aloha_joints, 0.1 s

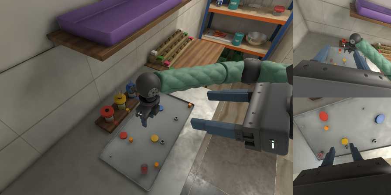R joints 64 32 -67 96 68 -100 57, 812 -104 158, 0 0 -100, 0 -100 0, 47. L joints 126 29 -109 141 51 -87 115, 605 7 487, 88 -3 -47, -3 -100 1, 75. Torso joints 762. Base. Camera 599 232 725, 37 -57 -73, -84 -54 -1
[2.206, 0.514, -1.897, 2.461, 0.885, -1.526, 2.010, 0.68, 1.117, 0.557, -1.161, 1.672, 1.190, -1.751, 0.997, 0.42, 0.762, 0.000, 0.000, 0.000]

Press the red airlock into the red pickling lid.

[2.204, 0.513, -1.899, 2.461, 0.882, -1.526, 2.012, 0.68, 1.096, 0.522, -1.179, 1.727, 1.173, -1.759, 1.082, 0.45, 0.763, 0.000, 0.000, 0.000]
